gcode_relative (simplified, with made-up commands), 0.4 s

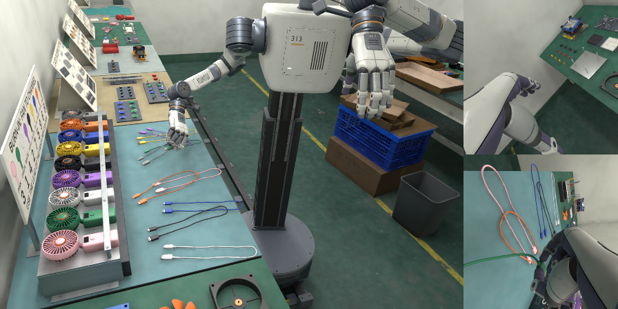R 165 -470 93, 31 -48 -82, 84 54 0, 4, tips 18 33 107, 18 60 108, 6 45 63, -10 43 56, -22 42 51. L 607 -15 497, 0 0 -100, -100 0 0, 96, tips 15 12 123, 21 -106 124, 4 -106 125, -13 -107 122, -28 -104 102. Base. Camera 1285 -321 791, -84 6 -54, 4 100 5

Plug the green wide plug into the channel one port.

T1 G91 G1 X71.5 Y54.1 Z5.3 A-0.1 B0.1 C-2.2 S0.0
